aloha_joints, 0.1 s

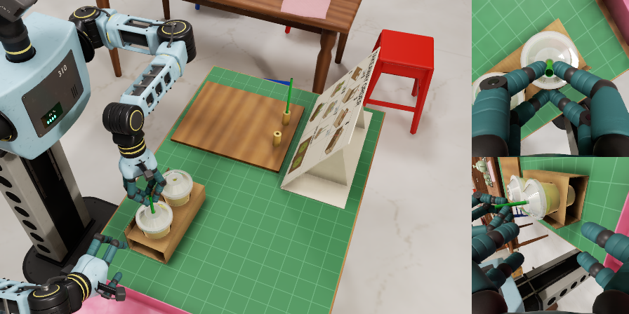R joints 19 54 1 95 -68 101 -70, 435 -284 177, -1 82 -57, 2 -57 -82, 59, tips 19 -38 120, 19 38 120, -19 38 120, -19 -38 120. L joints 97 5 -88 95 -96 82 -36, 421 -112 179, 22 -17 -96, -60 -80 0, 4, tips 19 9 130, 19 -11 131, -19 -7 130, -19 5 131. Torso joints 653. Base. Camera 853 -655 1125, -23 60 -77, 93 38 2
[1.697, 0.084, -1.533, 1.659, -1.674, 1.436, -0.627, 0.03, 0.019, 0.009, 0.130, 0.019, -0.011, 0.131, -0.019, -0.007, 0.130, -0.019, 0.005, 0.131, 0.334, 0.947, 0.022, 1.663, -1.185, 1.759, -1.220, 0.53, 0.019, -0.038, 0.120, 0.019, 0.038, 0.120, -0.019, 0.038, 0.120, -0.019, -0.038, 0.120, 0.653, 0.000, 0.000, 0.000]

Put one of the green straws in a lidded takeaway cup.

[1.693, 0.083, -1.536, 1.657, -1.678, 1.432, -0.627, 0.05, 0.019, 0.011, 0.130, 0.019, -0.013, 0.131, -0.019, -0.009, 0.130, -0.019, 0.007, 0.131, 0.334, 0.947, 0.022, 1.662, -1.185, 1.759, -1.220, 0.53, 0.019, -0.038, 0.120, 0.019, 0.038, 0.121, -0.019, 0.038, 0.120, -0.019, -0.038, 0.120, 0.653, 0.000, 0.000, 0.000]
